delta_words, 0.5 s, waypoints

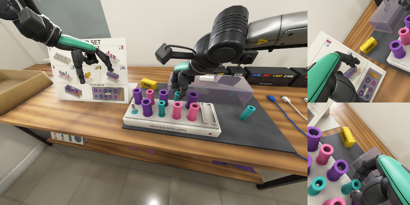R 76 237 298, -4 100 1, -17 -1 99, 25, tips 14 26 125, 24 66 126, 7 66 125, -10 43 56, -22 42 51. L -224 173 354, 0 100 1, -65 1 -76, 96, tips 15 9 124, 24 -103 125, 6 -102 125, -10 -40 66, -21 -39 60. Base. Camera 359, -4 69 73, 100 6 0

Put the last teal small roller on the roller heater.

R right 80 up 23 near 14 open 5t500497500i500503500m500504500r501496508l501498507 L right 0 tipaway 0t500500500i500500500m500500499r500500500l500500500 B500500500
